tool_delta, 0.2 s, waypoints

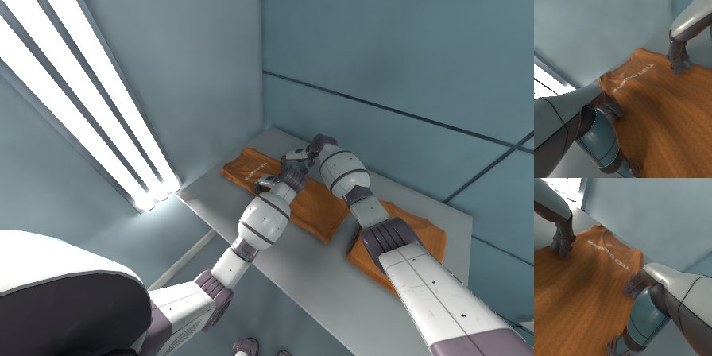R 136 711 673, -1 100 1, -79 -1 62, 94, tips 21 1 153, 30 115 155, 5 115 155. L 14 714 519, 0 100 0, 75 0 -66, 94, tips 21 0 153, 30 -115 155, 5 -115 154. Base. Head 17 49. Camera 747, 0 75 66, 100 0 0

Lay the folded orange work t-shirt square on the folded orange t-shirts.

R500500506500500500501t500500500i500500500m500500500 L500500506500500499501t500500500i500500500m500500500 B500500500 E499500
